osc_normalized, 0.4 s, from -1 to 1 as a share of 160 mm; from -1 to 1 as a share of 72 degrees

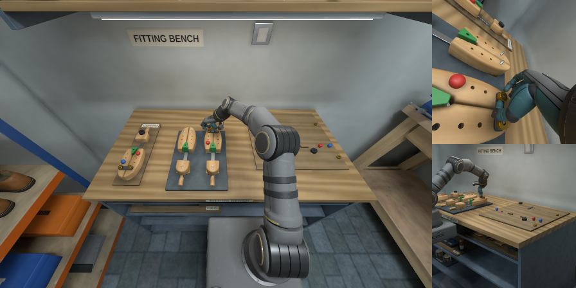R 592 195 57, 0 0 -100, 47 88 0, 15, tips 14 20 91, 14 58 92, 6 37 62. Base. Head 0 49. Camera 18 159 622, 65 0 -76, 0 -100 0

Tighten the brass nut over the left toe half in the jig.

[0.000, -0.005, 0.006, -0.001, 0.000, -0.014, 0.82, -0.002, 0.023, 0.000, 0.013, -0.053, 0.001, 0.000, 0.000, 0.000, 0.000, 0.000, 0.000, 0.000, 0.000]
